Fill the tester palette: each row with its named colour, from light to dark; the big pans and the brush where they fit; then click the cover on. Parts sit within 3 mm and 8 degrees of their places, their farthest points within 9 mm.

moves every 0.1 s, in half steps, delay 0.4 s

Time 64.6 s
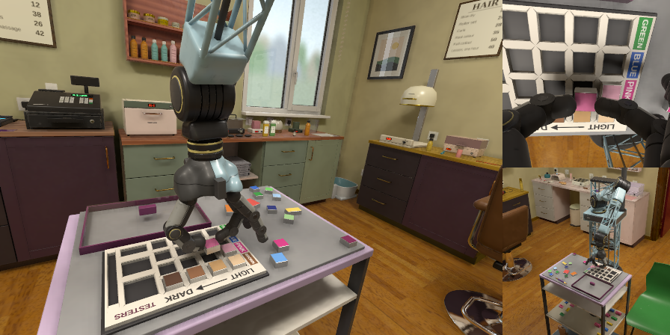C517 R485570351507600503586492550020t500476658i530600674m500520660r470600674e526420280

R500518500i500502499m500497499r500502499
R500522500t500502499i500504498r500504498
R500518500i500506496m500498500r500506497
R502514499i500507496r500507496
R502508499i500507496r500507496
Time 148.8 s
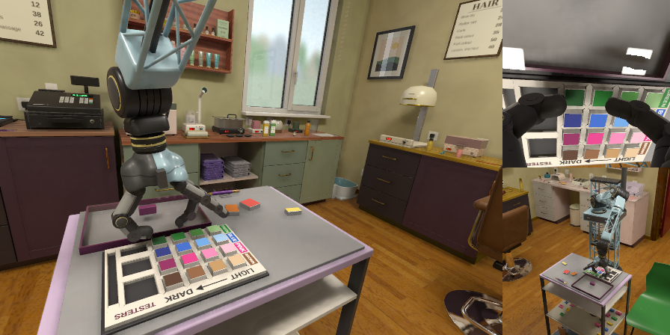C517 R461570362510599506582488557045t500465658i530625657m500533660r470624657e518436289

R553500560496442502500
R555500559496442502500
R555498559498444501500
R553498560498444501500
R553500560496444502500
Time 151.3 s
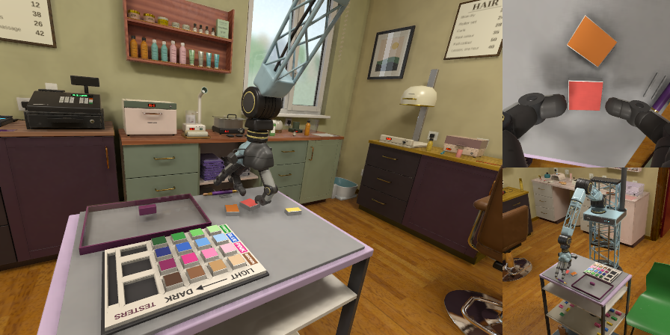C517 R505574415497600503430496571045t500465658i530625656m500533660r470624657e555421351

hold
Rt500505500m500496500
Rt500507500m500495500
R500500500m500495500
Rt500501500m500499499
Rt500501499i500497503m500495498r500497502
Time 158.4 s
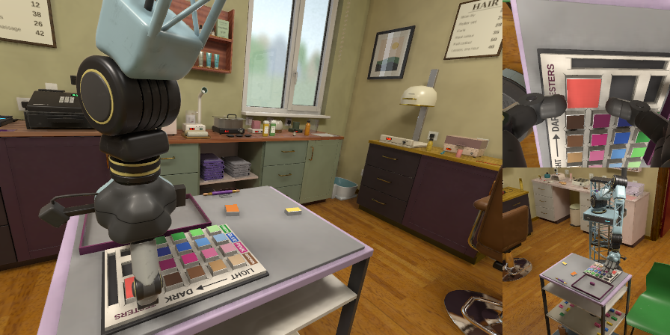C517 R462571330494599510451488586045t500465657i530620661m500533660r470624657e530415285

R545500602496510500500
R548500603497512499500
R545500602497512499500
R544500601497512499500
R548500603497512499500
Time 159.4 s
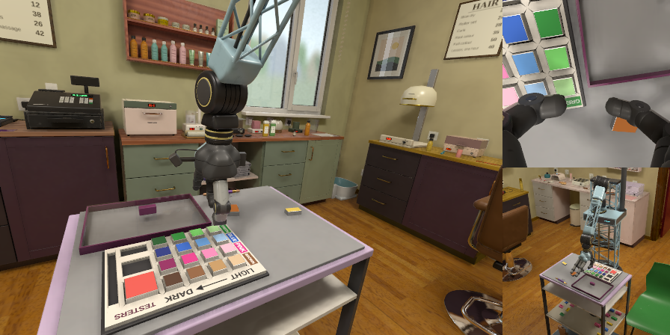C517 R485569386498600506471494595045t500465657i530625657m500533660r470625657e539416323

R512510527500506500500
R505508511
hold
hold
hold
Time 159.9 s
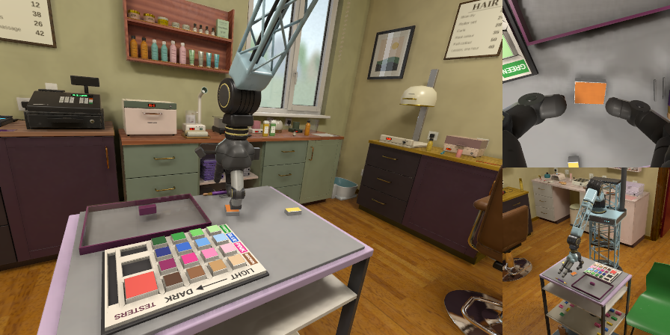C517 R492570403499600504479496598045t500465657i530625657m500533660r470625657e541420332

R499514503
R497528503502502499500
R497530503
R498522501
R502512499
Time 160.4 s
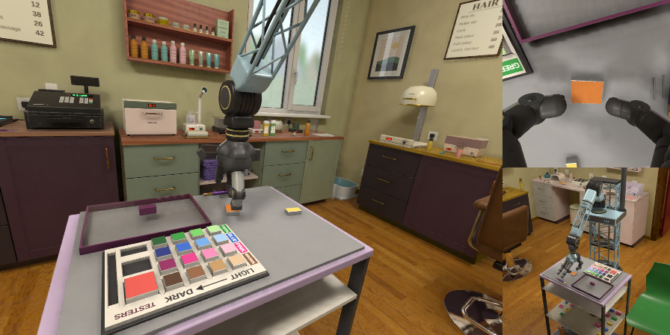C517 R493572404499600504479496598045t500465657i530625657m500533660r470625657e541422334

hold
hold
hold
Rt500505501m500496500
Rt500507501m500495500
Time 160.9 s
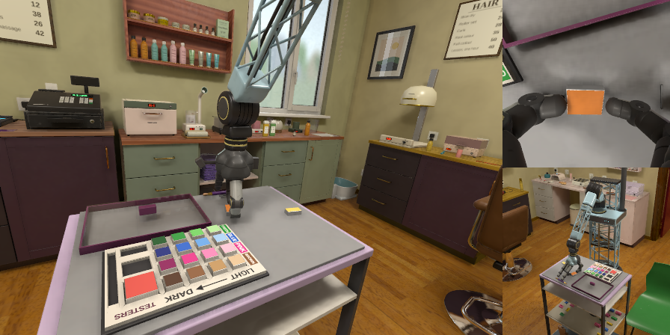C517 R492577404499600504480495598045t500465657i530625657m500533660r470625657e539426335

Rm500495499
Rt500500499m500499499
Rt500501498i500497502m500496498r500497502
R500502500t500501498i500493506m500494498r500493506
R500492500t500502499i500493506m500495499r500493506
R499478498i500492506r500492506
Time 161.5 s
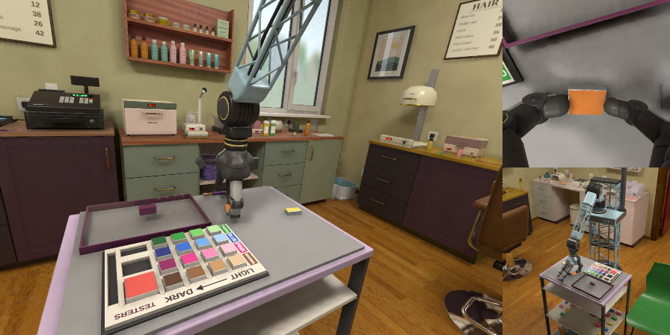C517 R492577404499600505480495598039t500469659i530625657m500531661r470625657e539425335

R489464485500504500500t500503499i500492506r500492506
R475458463500514500500t500504499i500492506m500495498r500492506
R460466439502526499500i500492505r500492505
R450478422502536499500i500492505r500492505
R444490413501544497500i500493504
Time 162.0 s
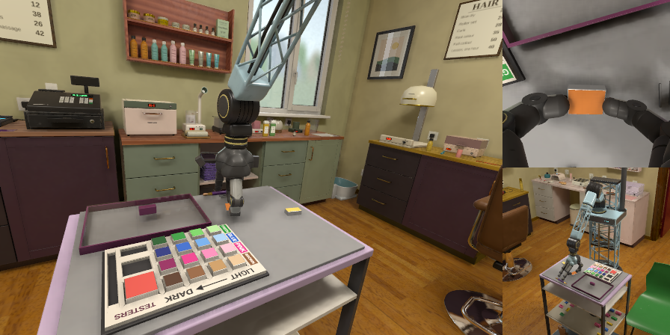C517 R492574404499600504481495598038t500468658i530616664m500529660r470616664e540423333

R444498413503550497500i500493504r500494503
R444500413503552497500
R443500411504552498500r500495502
R442500414504552498500
R444500413502550499500e466528412
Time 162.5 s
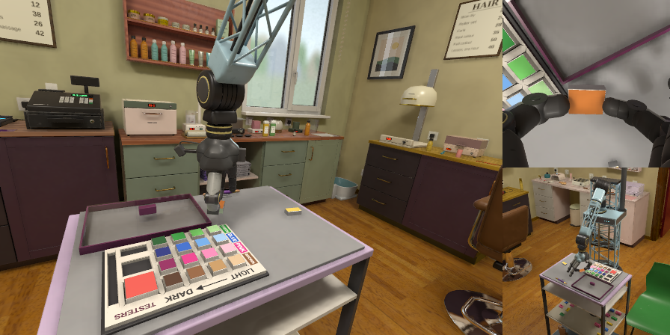C517 R480567385501600505512495599038t500469658i530605671m500529660r470605671e531421312

R442500414502550499500e471530414
R444500413504552498500
R447502419504550498500
R456504430502544499500
R467506449502534499500
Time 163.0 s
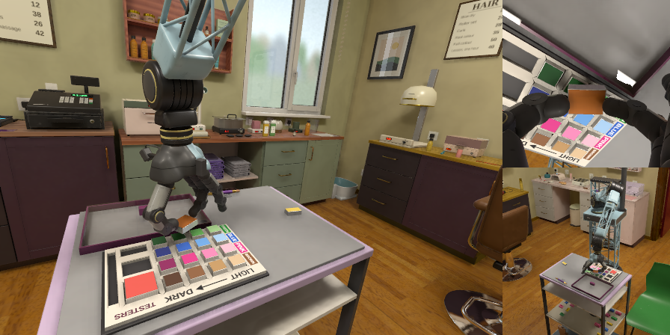C517 R467567363505600506553492584038t500469658i530601674m500529660r470600673e524426293

R480510470500524500500
R491508484500512500500
R498502496500504500500
R500500500
hold
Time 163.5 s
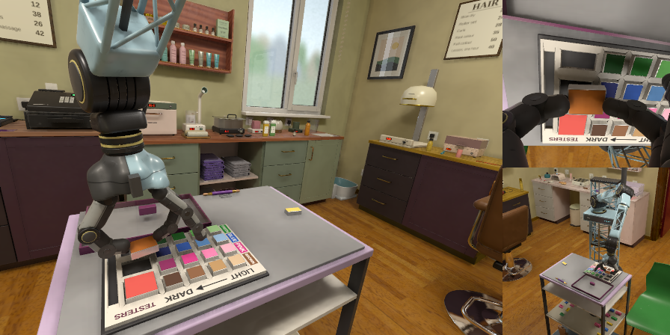C517 R454569342509599506584490553038t500469658i530601674m500529660r470599674e518435274

hold
R502508499t500503499m500496499r500502500
R502518499i500503498r500504498
R500524500t500502499i500505497m500497499r500505497
R500520500i500507496r500506496
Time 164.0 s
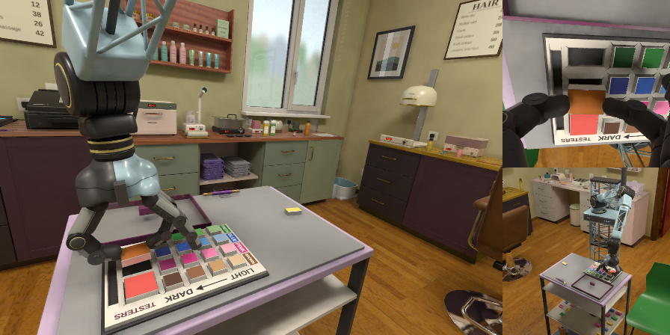C517 R453569341509599505586490549038t500469658i530601674m500529660r470599674e518436274

R500514500i500507496r500507496
R500510500i500506496r500506497
Ri500505497m500498499r500505497
Ri500504497r500504498
Rt500501500i500503498r500503498
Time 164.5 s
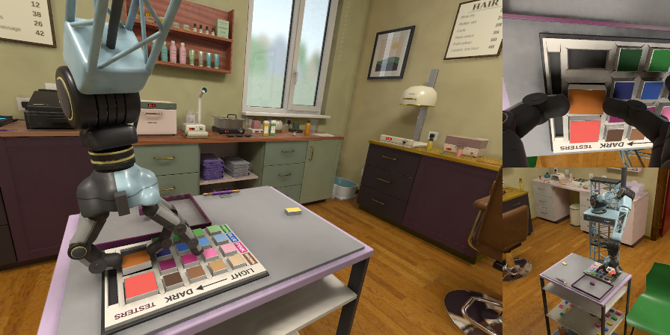C517 R453574341509599505586490549038t500469658i530605671m500530660r470605671e517438275

Ri500502498
Ri500501499r500501499
Ri500500501m500499500r500501500
Rt500499500i500499501m500501500r500499501
hold
Rt500498500m500502500r500498501
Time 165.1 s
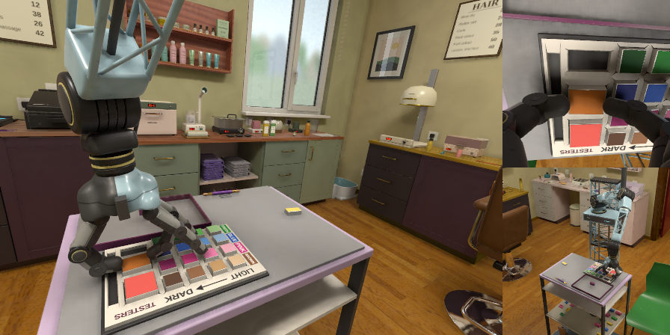C517 R453575341509599505586490549038t500469658i530613666m500530660r470613666e517439275

Rt500497500i500503497m500503500r500503497
Rt500497500i500508494r500508494
Ri500510493r500510492
Ri500508494r500508493
Ri500505496r500505495
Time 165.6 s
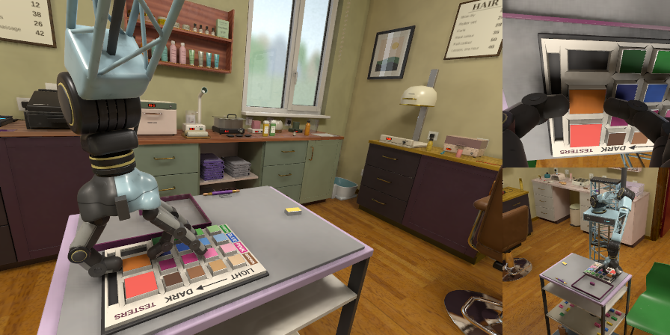C517 R453575341509599505586490549040t500468658i530612667m500531660r470612667e517439275

R503498501i500502498
R503486503i500505496r500502498
R510472507
R529468522i500503497r500501500
R551474541498502501500
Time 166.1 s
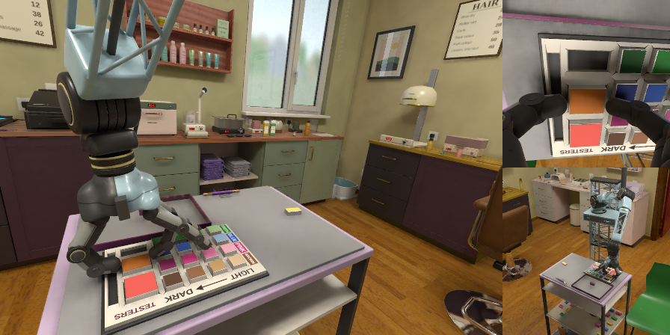C517 R453575341509599505586490549045t500465658i530621660m500533660r470623658e517439275

R571484556498504501500
R579492561499506503500e516466532
R581498560499506503500
R580498563500506500500
R583498564500506500500
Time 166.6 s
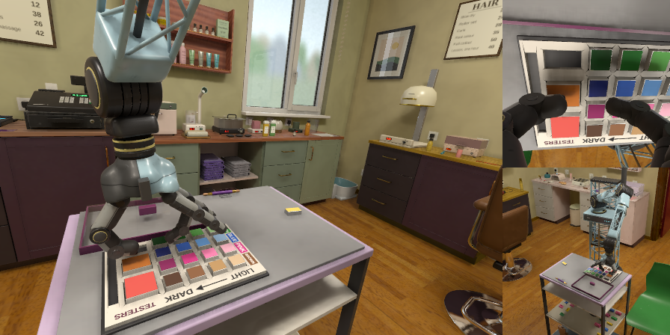C517 R461569347508600504587490549045t500465658i530625657m500533660r470625656e520433277

R582498562499504503500
R581500560499504503500
R580500563498506501500
R582500562500506500500
R582500562500506500500e522486549
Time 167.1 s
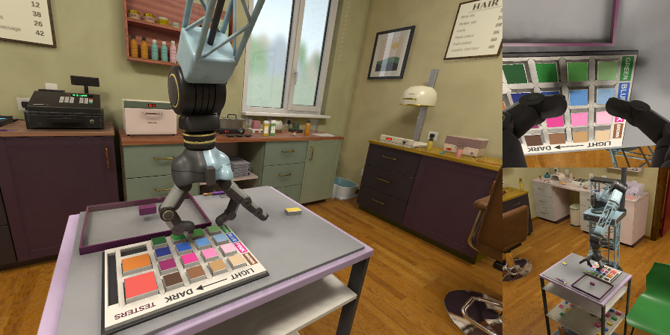C517 R485569366506600503590493544045t500465658i530625657m500533660r470625657e526422291

R582498562499506503500e523488551
R580500563499506503500e524490555
R582500562
R580500563500504500500
R582500562498506501500
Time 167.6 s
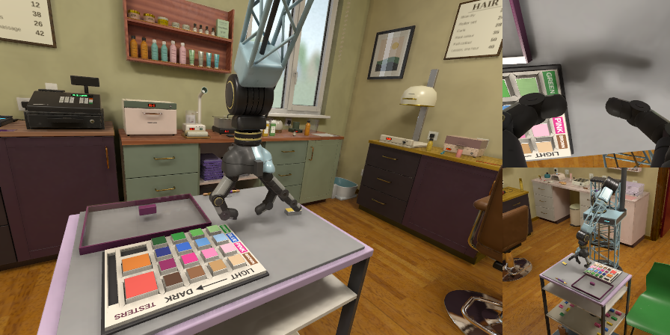C517 R505569381505600502592495540045t500465658i530625657m500533660r470625657e531418303

R581500560499506503500
R572502554499506503500
R556504543501506502500
R537508530500504500500
R523510516500502500500
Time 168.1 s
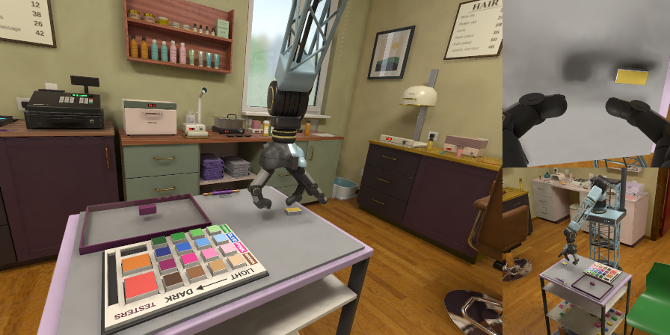C517 R526569399503600501593497536045t500465658i530625657m500533660r470625657e538416319

R510508507500502500500
R503502501
hold
hold
R499514503
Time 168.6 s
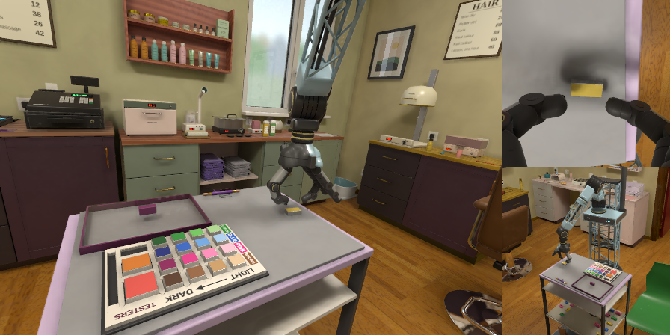C517 R538571408502600500595498532045t500465658i530625657m500533660r470625657e544416331

R500528504
R500532504
R501522502
R502512499
hold
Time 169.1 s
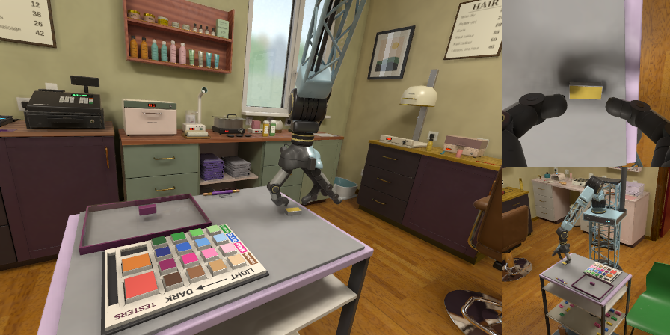C517 R538574408502600500595498532045t500465658i530625657m500533660r470625657e543418333

R500500500
hold
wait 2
Rt500505500m500496499
Rt500506500m500495499
Rm500495500
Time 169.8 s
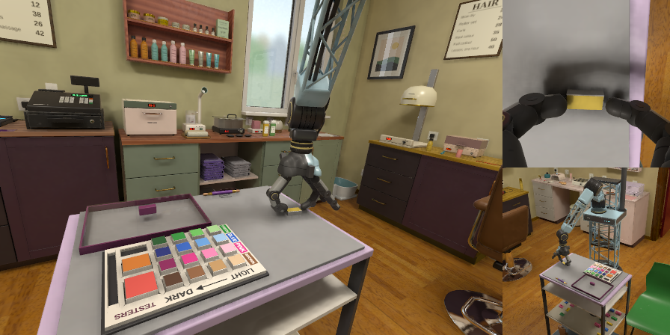C517 R538577409502600500595498532045t500465658i530625657m500533660r470625657e543420334

Rt500499500m500500501
Rt500500499i500498502m500497499r500499501
Rt500502499i500493506m500495498r500495504
R499494498r500492507
R497478499t500503499i500492506r500492507
R485464491i500492506r500492506
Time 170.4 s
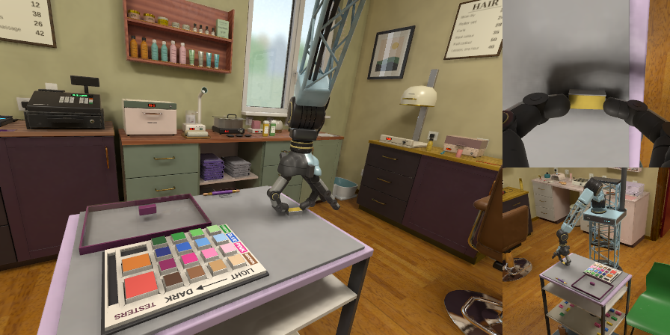C517 R538577409502600500595498532038t500469658i530625657m500530660r470625657e543420334

R462460478500498500500i500492506
R438468464501496497500i500492505r500495504e475488443
R423480453501494497500i500492505r500494504e465500435
R415492446501494497500i500492505
R413498447501496497500i500492504r500498501
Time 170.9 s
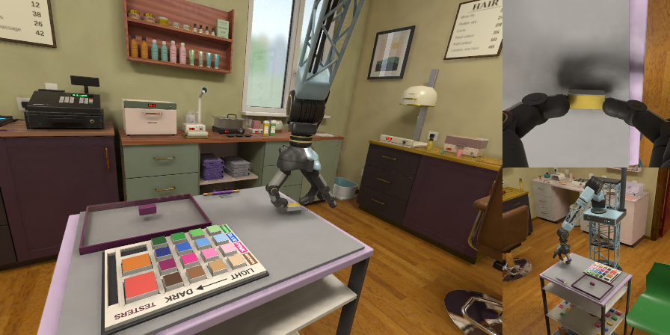C517 R536572407502600500595498532038t500468658i530614665m500529660r470614666e543417332

R412498449501496497500t500504499i500494503r500498501
R411500447499494498500r500497501
R413500447500494500500
R413502447502494499500t500503499r500496502
R413500447501494497500r500495502
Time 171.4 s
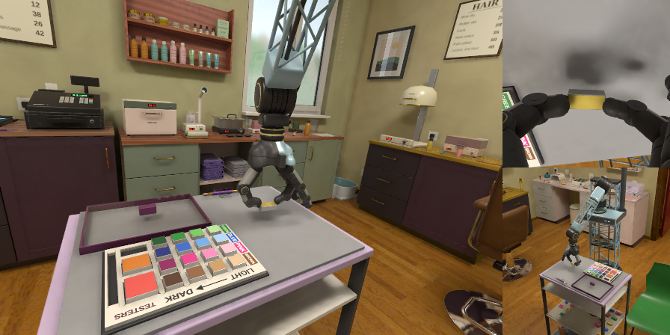C517 R512568392504600502593495536038t500468658i530601673m500529660r470608670e533418312

R413500447501494497500
R414500448e473528453
R412500449500496500500e475530454
R413500447500494500500
R413500447500494500500
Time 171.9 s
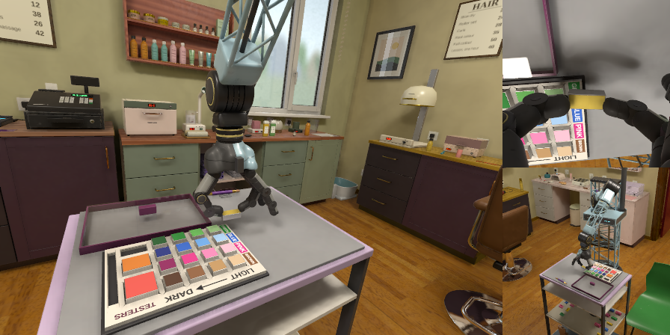C517 R491568379506600503591493541038t500469658i530600673m500530660r470601673e528422301

R414500448502494499500
R414500448501494497500
R419502451499494498500
R429504459500496500500
R449506470500496500500
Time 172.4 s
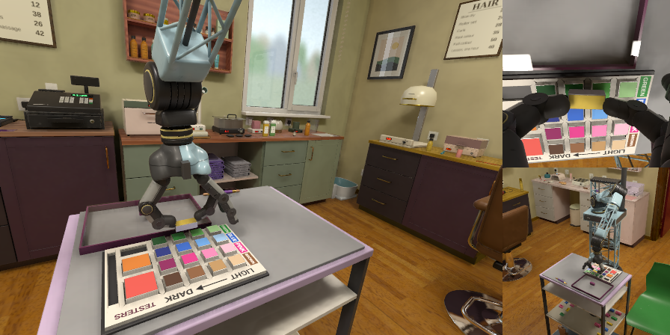C517 R465568363508600504589492546038t500469658i530600673m500530660r470600673e520432288

R469508479500496500500
R485508491
R495504498
hold
hold
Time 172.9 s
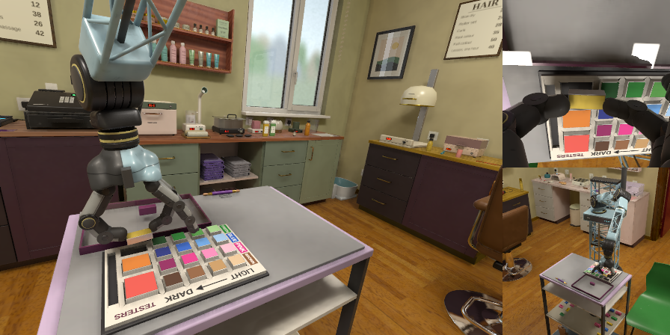C517 R448569352509599505586489549038t500469658i530600673m500530660r470600673e516441283

hold
R499508498i500501500m500496499r500502500
R497518499t500502499i500503499m500497499r500504499
R499522498i500505497r500505497
R500520500i500506496r500506497
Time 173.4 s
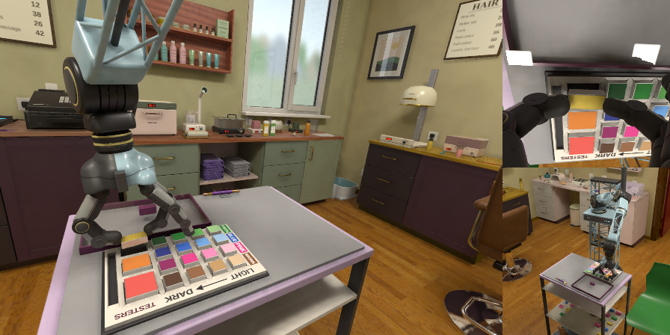C517 R448570352509599505586490549038t500469658i530600673m500530660r470600673e516442283

R500514500i500506496m500498499r500506496
R500510500i500506496m500498500r500506496
Ri500505497r500505497
Rt500501500i500505497r500504497
Rr500503498
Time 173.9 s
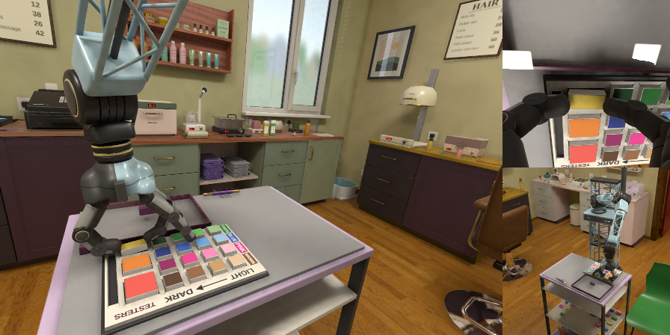C517 R447575352509599504586490549038t500469658i530607670m500530660r470607670e515445284

Ri500503498r500502498
Ri500501499m500498499r500501499
Ri500499500m500499500r500500501
Rt500499500i500499501m500501500r500499501
Ri500499501
Rt500498500m500502500
Rt500496500i500503498m500503500r500504497
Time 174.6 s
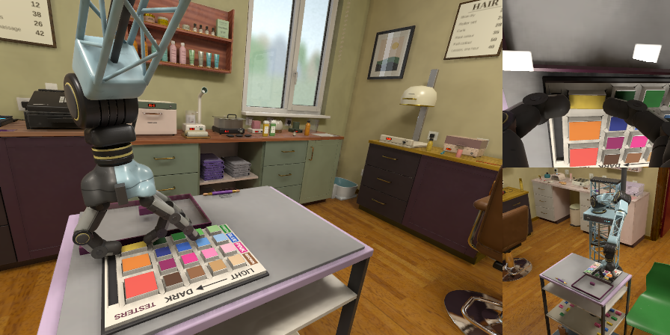C517 R447575351509600504586490549038t500469658i530613666m500530661r470613666e515445284

Ri500508494r500508494
Ri500510493r500510493
Ri500508493r500508493
Ri500505496r500505495
R500496500i500503497r500503497
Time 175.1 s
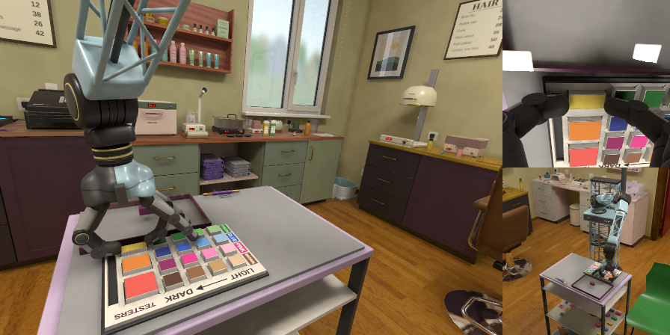C517 R447575351509600504586490549042t500467658i530614666m500532661r470614666e515445284

R501484502m500500499e500496491
R503470507500498500500r500502499e504486494
R510460528500492500500
R520458555498482501500
R530470578498468501500
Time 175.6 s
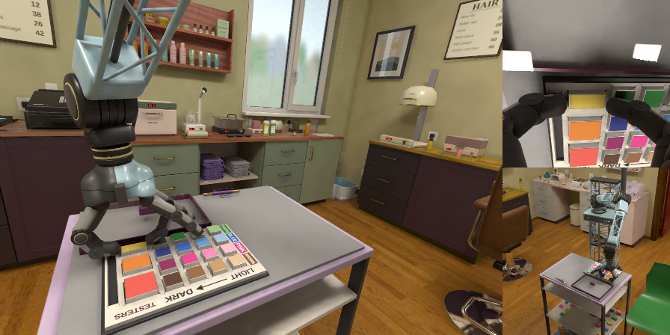C517 R447574351509600504586490549045t500465658i530624658m500533661r470623658e515445283

R534484592496456502500
R537496598496450502500
R536498600496448502500
R537498598496448502500
R537500598496448502500
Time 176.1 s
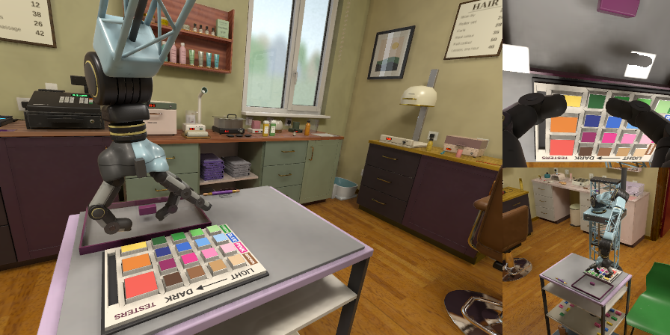C517 R451566362508600505579491561045t500465658i530624657m500533660r470625657e517439290

R536500600497448503500
R536500600497446503500
R537500598496446502500e531512580
R537502598496448502500
R534504597497448503500
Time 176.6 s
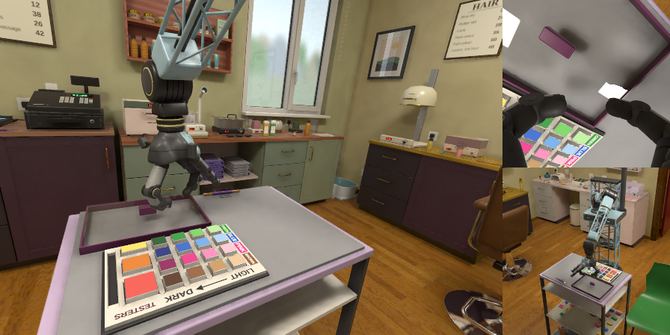C517 R461565392504600505536494593045t500465658i530624657m500533660r470625657e525437317

R537506598497448503500
R533516584497452503500
R524526564498458501500
R512526536499470503500
R505524515499482503500
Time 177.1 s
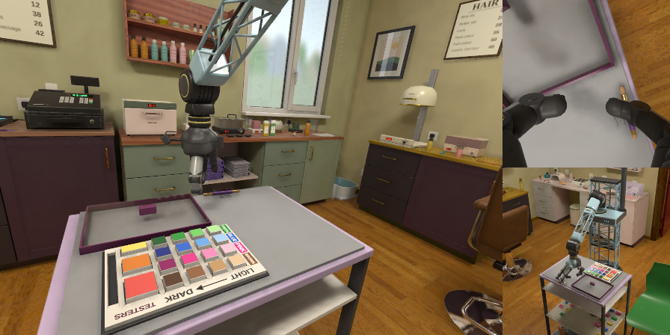C517 R469566416501600503491497600045t500465658i530624657m500533660r470625657e532440336

R502512504
R500506500500498500500
R499500498
hold
hold
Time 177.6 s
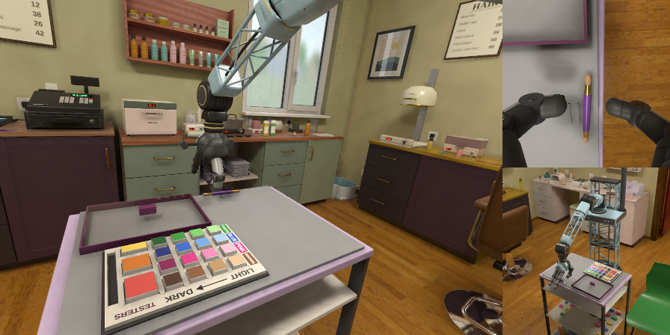C517 R474571430499600501458499591045t500465658i530624657m500533660r470625657e538448350

hold
hold
R499500498
hold
hold
hold
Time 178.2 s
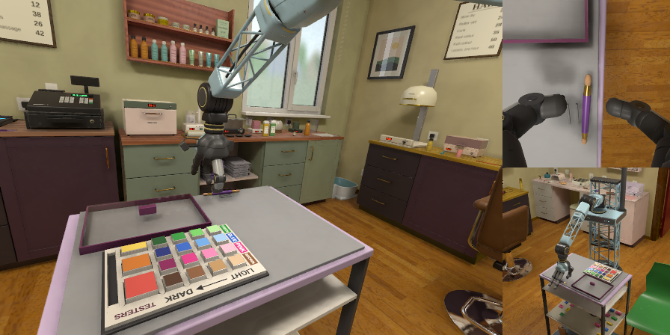C517 R474572430499600501457499590045t500465658i530624657m500533660r470625657e538448350

R500512504t500503500m500499500
R501524506502500499500t500507500m500495500
R500530504t500510500m500492500
R500524500t500512500m500489500
R502520499t500506500m500492500
R500514500t500498500i500498502m500499500r500498502
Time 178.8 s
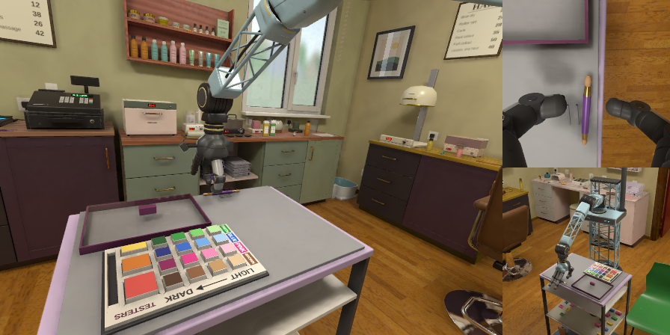C517 R474573431499600501457499590045t500465658i530624657m500533660r470625657e538449351

Ri500501500m500499500r500499500
Rt500499500m500497500
Rt500503500m500495500r500501499
Rt500505500m500499500
Rm500501500
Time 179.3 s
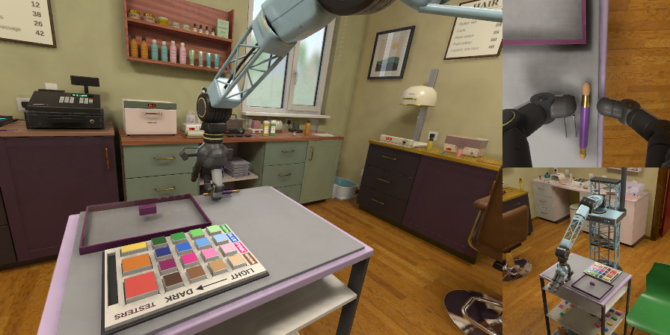C517 R474579431500600502457498590023t500476657i530624657m500523660r470625657e537453351

R502502499t500504501
hold
Rt500503501
Rt500503500
Rt500503500
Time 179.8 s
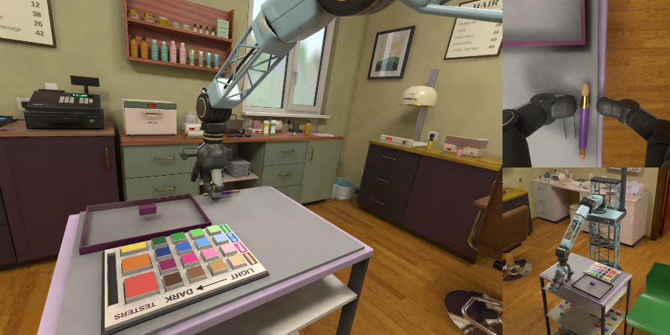C517 R474579431500600502457498590022t500478657i530625657m500523660r470622659e537453351

Rt500503500
hold
Rt500502501
Rt500502501
hold
Rt500502500
Rt500503500
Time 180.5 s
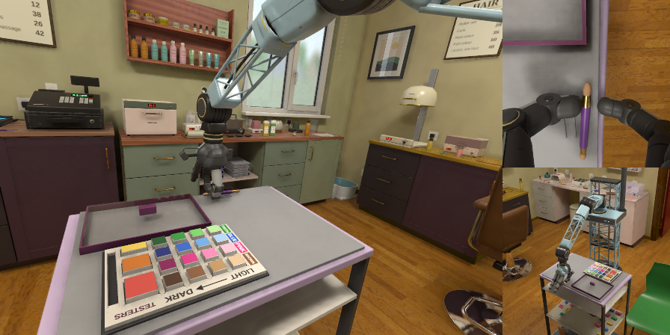C517 R474579431500600502457498590017t500483657i530625657m500523660r470622659e537453352

hold
hold
Rt500502501
hold
Rt500502501
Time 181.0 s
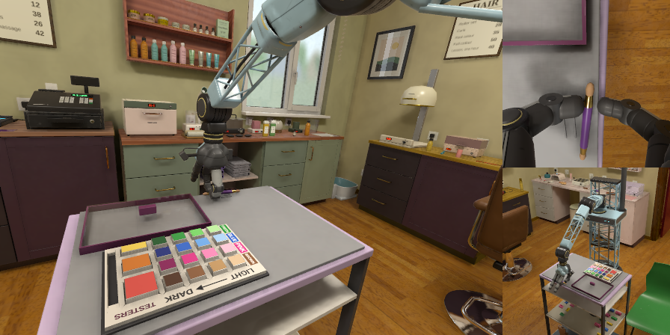C517 R474579431500600502457498590014t500486657i530625657m500523660r470622659e537453352

Rt500502500
Rt500503500
Rt500498500m500499499
Rt500499499i500497503m500495498r500500499
Rt500500499i500493506m500494498r500496503
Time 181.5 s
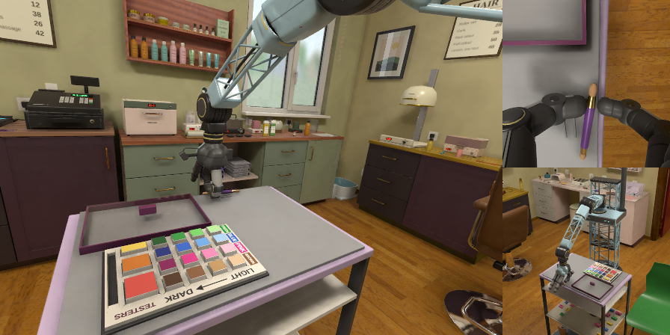C517 R474579431499600502457498590012t500489658i530625657m500523660r470622659e537453351

R500500500i500493506r500494505
R500498500i500492506r500495504
R501484497i500492506r500497502
R499466494500502500500i500492506r500498501
R494444481500508500500i500492505r500499500
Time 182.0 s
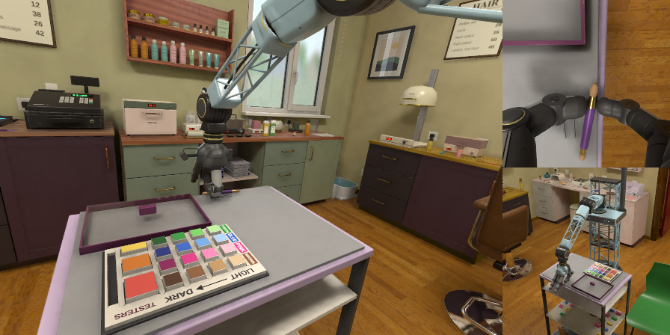C517 R474579431499600502457498590009t500489657i530620661m500522660r470616665e537454352

R485438461502516499500t500501500i500492505m500498500
R475450439504526498500t500498501i500514489m500501501r500517486
R482476449504522498500t500502501m500497501
Rm500497501
Rm500496501
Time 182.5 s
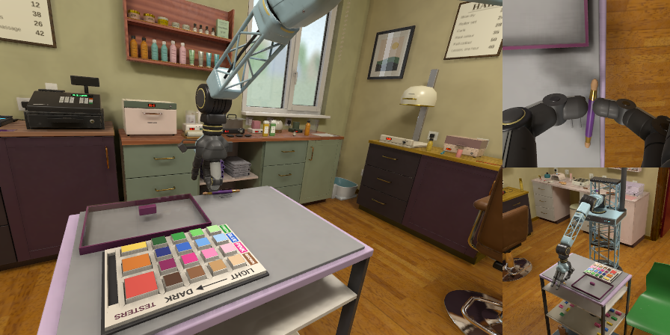C517 R473571428499600502461498592005t500490657i530609669m500517658r470607671e537448349

Rm500496500
Rm500495500
R500496500t500493500m500501500r500505496
R501482502498500501500t500489500m500505500
R501464502t500489501m500506500r500505496
